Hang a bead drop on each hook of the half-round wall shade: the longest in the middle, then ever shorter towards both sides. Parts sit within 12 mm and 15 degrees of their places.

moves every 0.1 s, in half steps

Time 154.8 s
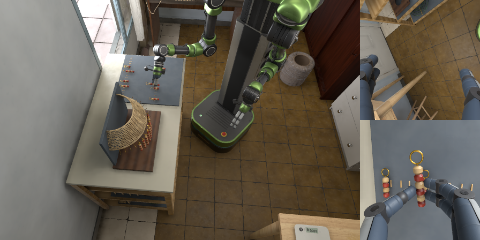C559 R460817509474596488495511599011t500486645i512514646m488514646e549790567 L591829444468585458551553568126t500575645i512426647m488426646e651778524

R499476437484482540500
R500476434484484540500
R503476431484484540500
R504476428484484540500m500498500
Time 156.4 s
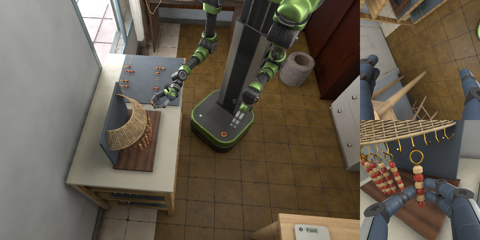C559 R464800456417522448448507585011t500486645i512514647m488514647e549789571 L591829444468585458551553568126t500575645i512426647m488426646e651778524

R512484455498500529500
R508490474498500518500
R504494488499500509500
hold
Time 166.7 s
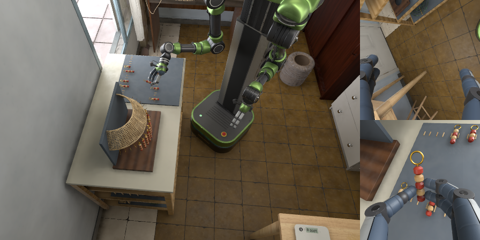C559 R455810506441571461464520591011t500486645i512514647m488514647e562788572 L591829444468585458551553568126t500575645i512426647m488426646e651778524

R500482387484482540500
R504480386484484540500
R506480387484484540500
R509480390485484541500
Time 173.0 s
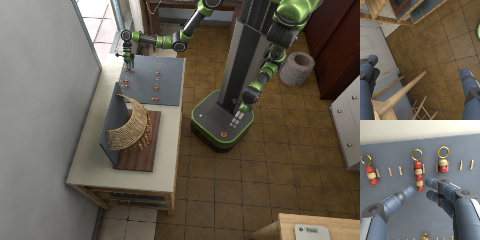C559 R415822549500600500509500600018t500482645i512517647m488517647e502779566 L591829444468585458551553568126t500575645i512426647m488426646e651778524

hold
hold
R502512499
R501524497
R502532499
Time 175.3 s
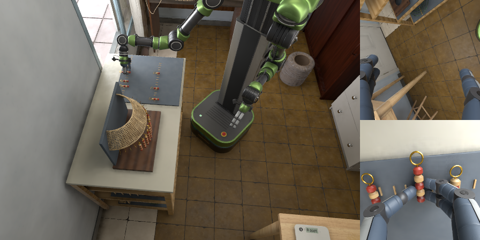C559 R408829547500600500509500600011t500486644i512514646m488514646e496775565 L591829444468585458551553568126t500575645i512426647m488426646e651778524

R503480501
R503460501
R503456501
R502470499
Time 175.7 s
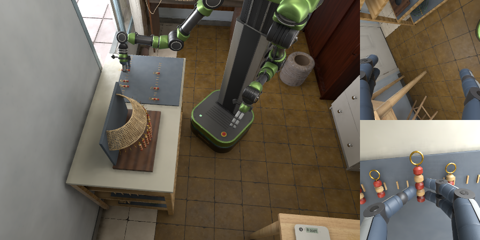C559 R408823547500600500508500600011t500486644i512514646m488514646e496775565 L591829444468585458551553568126t500575645i512426647m488426646e651778524

hold
hold
R503496501
hold
R501494497498502505500t500502500
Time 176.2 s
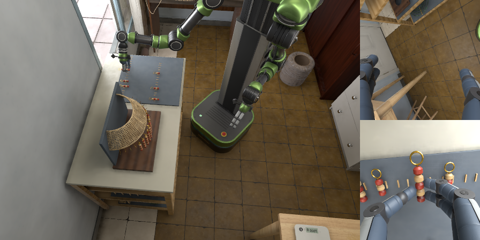C559 R408822547500600500509500600011t500486644i512514646m488514646e496775566 L591829444468585458551553568126t500575645i512426647m488426646e651778524

R501490491495502510500t500501500m500499500
R502484482492502518500i500499500
R502480476490500525500
R504480469488502532500
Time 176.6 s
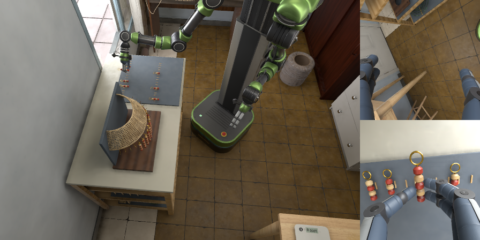C559 R408820543488599495509507599011t500486644i512514646m488514646e500778565 L591829444468585458551553568126t500575645i512426647m488426646e651778524

R504478464486502537500
R508480457484502540500
R509484454483502542500
R511490449483504542500
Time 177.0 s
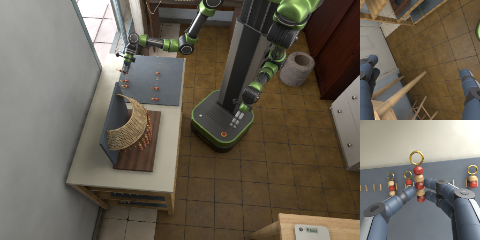C559 R408816535464592486508518598011t500486644i512514646m488514646e513784565 L591829444468585458551553568126t500575645i512426647m488426646e651778524

R515492448484504544500
R518496445486506543500
R521498441486506543500
R523498441488508543500
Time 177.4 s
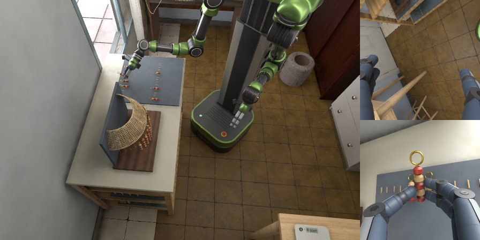C559 R411816525440578479505529596011t500486644i512514646m488514646e528788564 L591829444468585458551553568126t500575645i512426647m488426646e651778524

R527500439488508545500
R530500436490510544500
R534500435492512543500
R538500433495514540500
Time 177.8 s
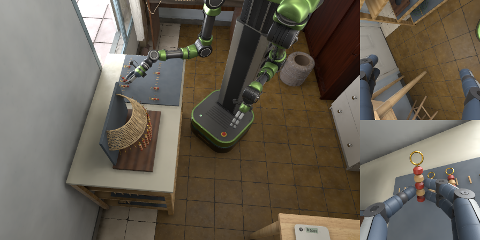C559 R415815513421558480502535594011t500486644i512514646m488514646e541790565 L591829444468585458551553568126t500575645i512426647m488426646e651778524

R541500432498514537500
R544500433502516535500
R546496432503518533500
R548494434506518530500
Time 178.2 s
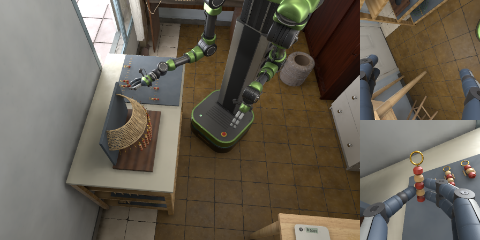C559 R423815501409539490504535594011t500486644i512514646m488514646e548790567 L591829444468585458551553568126t500575645i512426647m488426646e651778524

R553496434509520526500
R555494434509520526500
R558490432511522524500
R561486433512522521500
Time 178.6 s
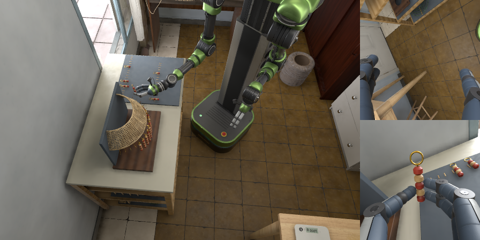C559 R433813489403524504512530595011t500486644i512514646m488514646e547790567 L591829444468585458551553568126t500575645i512426647m488426646e651778524

R565488434512524517500
R570486434513528512500
R572482434514530510500
R577480436517534505500
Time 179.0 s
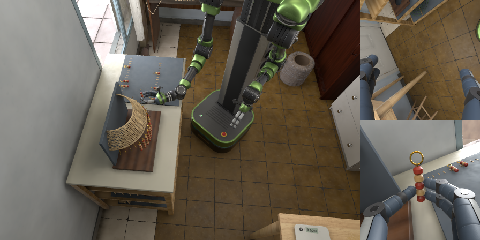C559 R446811477404515523526523594011t500486644i512514646m488514646e542789558 L591829444468585458551553568126t500575645i512426647m488426646e651778524

R582478439518536502500
R587474441516540498500
R590470442516542496500
R589468447513542495500
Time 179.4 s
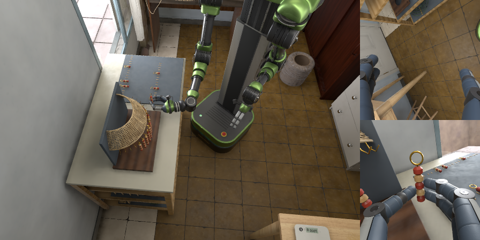C559 R461806467412512547548513587011t500486644i512514646m488514646e539786541 L591829443468585458551553568126t500575645i512426647m488426646e651778524

R587466454513542495500
R580468463512538493500
R568472471511534494500
R548480481507524495500
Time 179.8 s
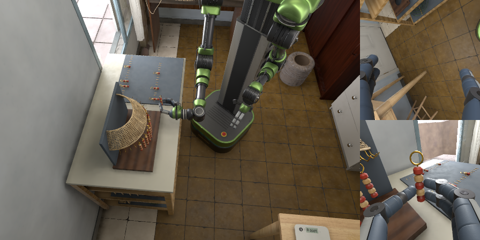C559 R476801460426510566567505574011t500486644i512514646m488514646e540778522 L591829443468585458551553568126t500575645i512426647m488426646e651778524

R524488491503514497500
Rm500499500
hold
hold
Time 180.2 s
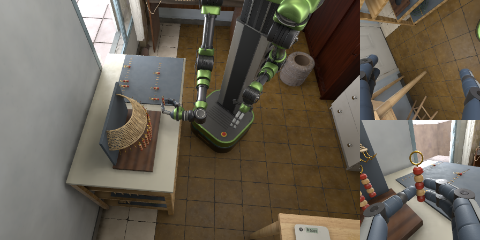C559 R478800459429510569570503572012t500486644i512514646m488514647e540776517 L591829443468585458551553568126t500575645i512426647m488426646e651778524

hold
hold
hold
R499498504
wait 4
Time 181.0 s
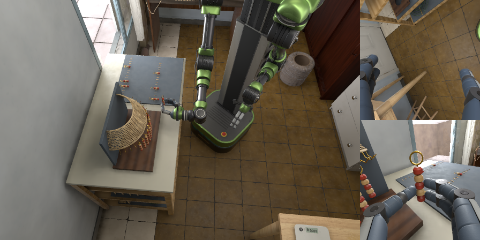C559 R478800460428510569570504572012t500486644i512514646m488514647e540776517 L591829443468585458551553568126t500575645i512426647m488426646e651778524

B504504500
B512510500
B520517500
B528523500
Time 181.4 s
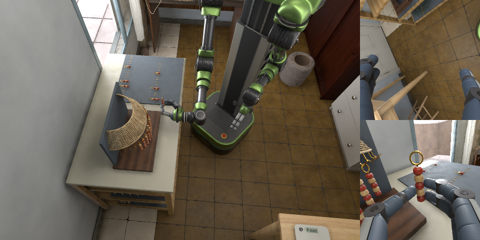C559 R477800455428511569570504572012t500486644i512514646m488514647e540776511 L591829438468585457551553567126t500575645i512426647m488426646e651778518

B534529500
B540534500
B544538500
B548541499
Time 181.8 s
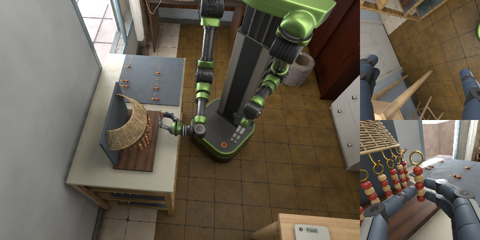C559 R475800431428510569570504572012t500486644i512514646m488514647e538776489 L589829415468585458551553568126t500575645i512426647m488426646e649778496

B550543499
R500500500 B550543500
B549542500
B547540500
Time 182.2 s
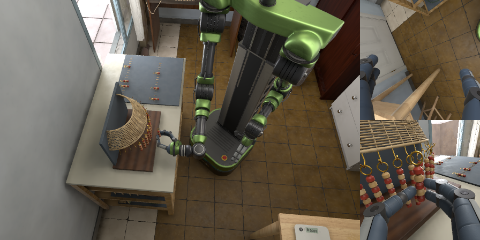C559 R473800402429510569570503572012t500486644i512514646m488514647e536776460 L586830386468585458551553568126t500575645i512426647m488426646e647778467

B544537500
B539533500
B533528500
B526522500
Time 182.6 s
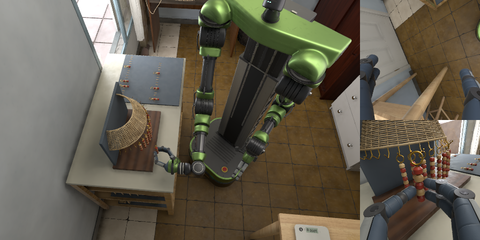C559 R471800379429510569570503571012t500486644i512514646m488514647e534776437 L585830363468585458551553568126t500575645i512426647m488426646e645778444

B518516500
B510509500
hold
Ri500499500m500498499
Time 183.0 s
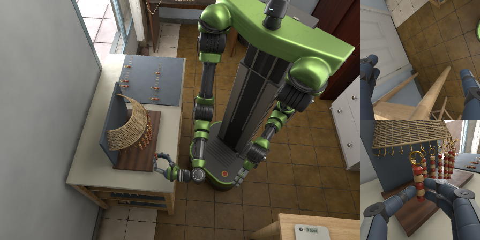C559 R471800372429510569570504571012t500486644i512514646m488514647e533776431 L584829356468585458551553568126t500575645i512426647m488426646e645778437

hold
hold
Rm500499500
hold
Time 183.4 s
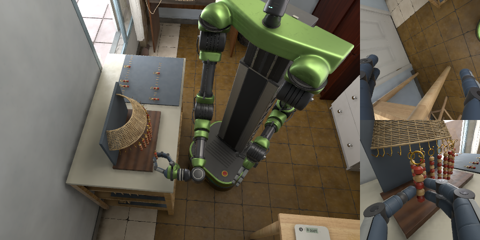C559 R471800373429510569570504572011t500486644i512514646m488514646e533776430 L584829357468585458551553567126t500575645i512426647m488426646e644778437

hold
hold
hold
hold
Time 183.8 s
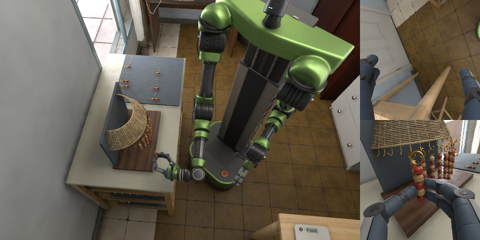C559 R471800373429510569570504571012t500486644i512514646m488514647e533776430 L584829356468585458551553568126t500575645i512426647m488426646e644778437

hold
R463496503502506499500
R425492504501512497500
R398488507503516497500
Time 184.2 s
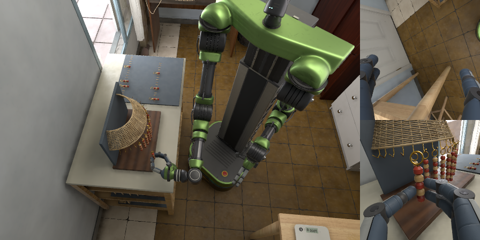C559 R465799373431510572572503569012t500486644i512514646m488514647e530774428 L584829356468585458551553568126t500575645i512426647m488426646e644778437

R401490508502514495500
R432492507501510497500
R468496505
R493498505500500500500
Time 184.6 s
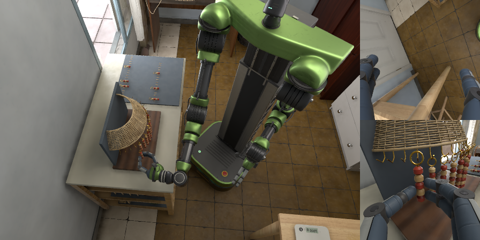C559 R452798374437510577577501564012t500486644i512514646m488514647e523769422 L584829356468585458551553568126t500575645i512426647m488426646e644778437

hold
R501498502
hold
R495500510
